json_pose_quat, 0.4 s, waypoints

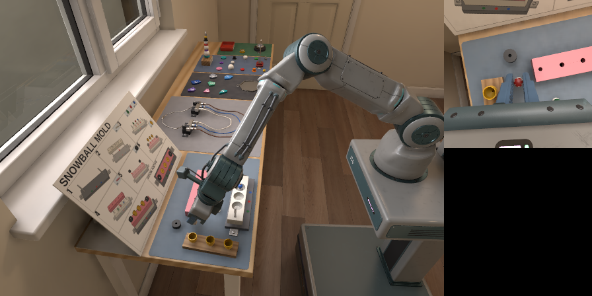R 687 198 46, 43 -10 -90, -22 -98 0, 15. Base. Camera 557 713 740, 6 -76 -64, -100 -6 -3
{"arm": {"position": [0.687, 0.198, 0.046], "rotation": [0.024, 0.968, -0.109, 0.226], "gripper": 0.015}, "base": [0.000, 0.000, 0.000]}

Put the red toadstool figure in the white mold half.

{"arm": {"position": [0.638, 0.163, 0.081], "rotation": [0.022, 0.968, -0.109, 0.223], "gripper": 0.013}}
